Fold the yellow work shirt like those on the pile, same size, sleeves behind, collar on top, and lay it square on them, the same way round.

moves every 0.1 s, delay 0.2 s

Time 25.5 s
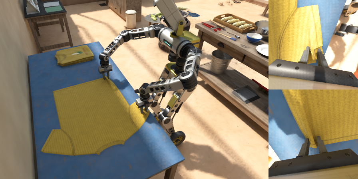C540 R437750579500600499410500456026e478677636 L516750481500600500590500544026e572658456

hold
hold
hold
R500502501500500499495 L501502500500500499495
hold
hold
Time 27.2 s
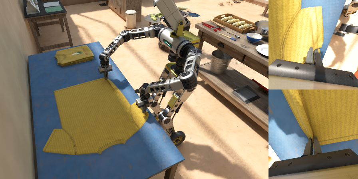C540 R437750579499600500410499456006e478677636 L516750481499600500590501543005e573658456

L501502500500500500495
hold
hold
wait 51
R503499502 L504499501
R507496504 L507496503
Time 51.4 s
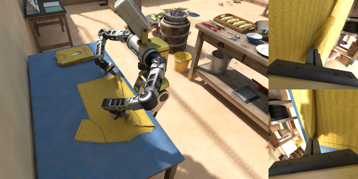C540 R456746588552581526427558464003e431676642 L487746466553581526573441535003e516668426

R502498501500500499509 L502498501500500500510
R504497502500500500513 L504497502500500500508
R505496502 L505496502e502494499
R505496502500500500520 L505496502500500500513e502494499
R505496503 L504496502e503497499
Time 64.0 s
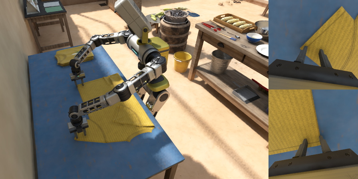C540 R384750554500600500410500456040e419678615 L414750430498600499590502544040e482675449

hold
R501502500500500500493 L501503500500500500493
R501502501500500500490 L502503501499500500490
R502502501 L503503501
R501502501500500500493 L503503500500500500493
R502502501 L503503501
R502502501500500500496 L502503501500500500496
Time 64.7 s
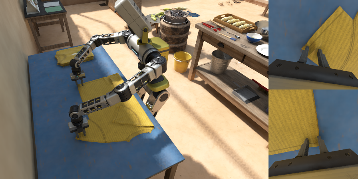C540 R385750554500600499410500456029e419678616 L415750430497600499590503544030e483675448

L503503501
R501502501500500500495 L503503501500500499494
R502501501 L503503501
R502502501501500500496 L502503501500500500496
R502502501 L503503501
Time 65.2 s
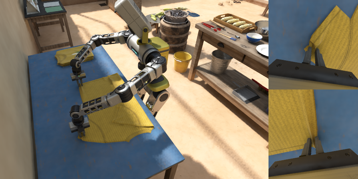C540 R385750554500600499410500456014e419678616 L416750430498600499590503544013e484674446

R502502501500500500497 L503503501501500500497
L503503501
R502502501 L503503501500500499500
L504503501
R502502501 L504503502
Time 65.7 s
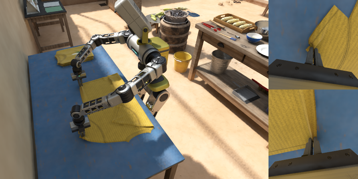C540 R386750555499600500410499456005e419678617 L417750431497600499590503544004e486674445

hold
hold
hold
R501500501 L502500500
R501499501 L502497500
R501497500 L502493500
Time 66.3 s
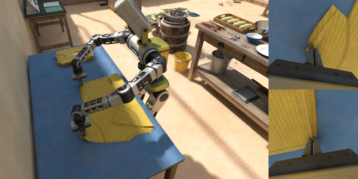C540 R387750555499600500410499456005e419678617 L418750431498600499590502544004e486673444

R501495500 L502488501
R501494501500500501500 L503485502500500501500
R501493501499500501500 L503483502
R502492501499500501500 L505481502e507485492
R502492501 L506480503500500501500
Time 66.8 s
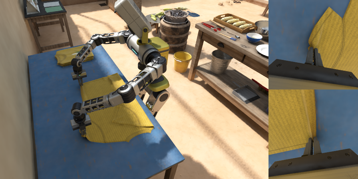C540 R387749555499600500410499456005e419677618 L419746432498600499590502544004e489670441

R502492501500500501500 L507480503
R503492501499500502500 L508480503
R503491501 L508480504499500501500
R503492502 L509482505
R503493502500500501500 L509484504
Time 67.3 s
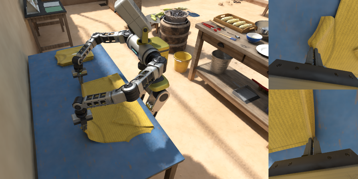C540 R389744556497600498410496456005e420675621 L422735433496600499590504544004e494663436

R504493502499500502500 L509484504
R504493502499500502500 L511484506
R505493502 L513483507
R505493502499500501500 L514484507
R505494503499500502500 L514484507
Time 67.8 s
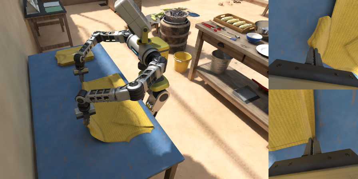C540 R390740557494600497410494456005e421673625 L427727435495600498590505544004e501657432

R506494503 L516486508
R506494503499500502500 L517487508
R506495503 L517489508
R507496504499500502500 L517491509
R507498503 L518495509
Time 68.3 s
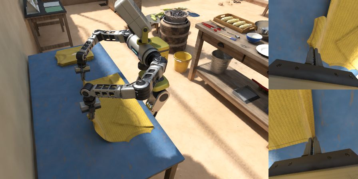C540 R393737558492600496410491456005e422672628 L435718440495600498590505543004e509653429

R507499503500500501500 L518497509
R507499504500500502500 L518499509e515497496
R508499505499500502500e503495508 L519499509e516496496
R509499505 L521499510
R509499504499500501500 L521499511
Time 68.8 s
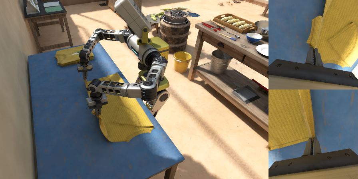C540 R397735560488599494411487457005e424671632 L445715445495600498590505544004e517652426

R509500504499500502500 L521499510
R509500504499500502500 L521499510
R509499504499500502500 L521500511
R508500504 L520500510
R507500504499500501500 L519501509
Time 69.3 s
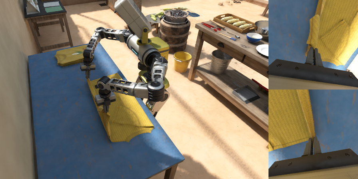C540 R402735562485599492411483457005e426670636 L457714450495600498590505544004e526652424

R507501504499500501500 L519501509
R507501504500500502500 L519504510
R507503503 L518506509
R507504503499500501500 L518510509
R507505504499500501500 L518512509
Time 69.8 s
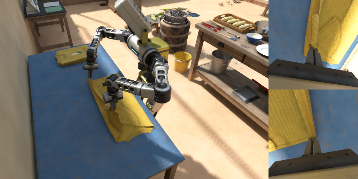C540 R406735565482598491412480457005e428670640 L467715455495600498590505544004e533653423

R507505504499500501500 L517513509
R506506503499500501500 L516514508e509503500
R506507502499500501500 L515515507e509503500
R505506502500500502500 L514515507e510504499
R504506502 L513514506
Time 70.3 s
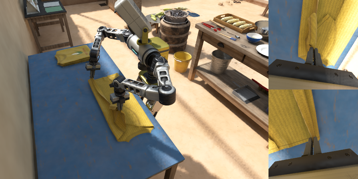C540 R410738566480597490412478457005e430671642 L476721460496600498590505544004e539656423

R502505502500500501500 L512514505
R502506502 L511515505
R502505501 L510515505
R503505501499500500500 L509515505
R502505501499500501500 L509516505
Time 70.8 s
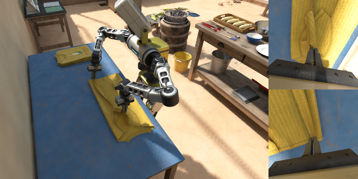C540 R412741567478597490413476457005e431672643 L483729463496600498590505544004e543659423

R502506501 L508517504
R502506501 L507517504
R501505500 L506515503
R500504500 L505513502
R500503500 L504512501
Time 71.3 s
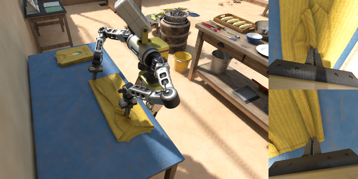C540 R413744568477597489413475458005e432673644 L488738465496600498590505544004e544662423

R500503500 L503511501
R500503500 L501508501
R500502500500500501500 L501505501
hold
L500501500
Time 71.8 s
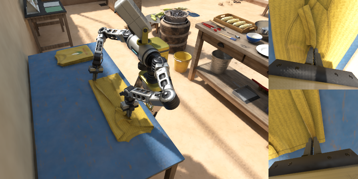C540 R413746568477597489413475458005e432674643 L490744466496600498590505544004e543664423

hold
hold
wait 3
R500499501500500499500 L500499500500500500505
R501499501501500497519 L500499501501500499523
R501499501502500496500 L499498501501500498500
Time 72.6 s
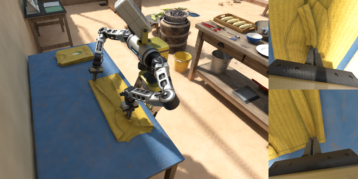C540 R413746568477597489413474458005e432674643 L490745466496600498590505544007e543664423

R501499500503500495527 L499498500501500497520
R502499500503500494500 L499498500501500497500
R502499501503500494517 L499499500501500497519
R502499501503500494500 L500500501502500497500
R502500501503500494514 L500500501502500497514
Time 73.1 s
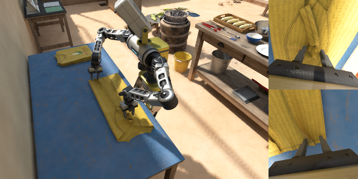C540 R414745568485599493411484457055e430673642 L489744467500600500590500544062e541664423

R502500501503500494500 L500500500501500497500
R502500501503500494505 L500500500501500497500
R502501501503500493500 L500501500501500498500
R502502501503500493503 L500502499501500498500
R503502501503500494500 L500502500502500497500e496497499
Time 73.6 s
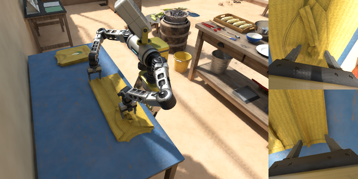C540 R415745569497600498410496456077e428673639 L489744467505600502590494544080e539663423

R503501501502500495500 L501501501502500497497e495497500
R504501502502500497500 L503501501501500497500
R504500503501500498500 L505500502501500497500
R505500503501500498500 L507499504502500497500
R506500503 L509499505502500496500
